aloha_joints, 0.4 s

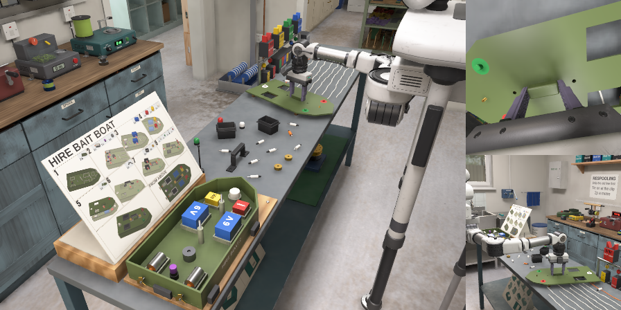R joints 87 88 -86 85 -92 94 -72, 653 -406 38, -1 0 -100, 94 -35 -1, 56. Torso joints 627. Base. Camera 149 1178 790, 39 -74 -55, -89 -46 -2
[1.510, 1.544, -1.505, 1.475, -1.604, 1.642, -1.255, 0.51, 0.627, 0.000, 0.000, 0.000]

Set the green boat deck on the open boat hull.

[1.510, 1.577, -1.478, 1.474, -1.574, 1.671, -1.254, 0.42, 0.627, 0.000, 0.000, 0.000]
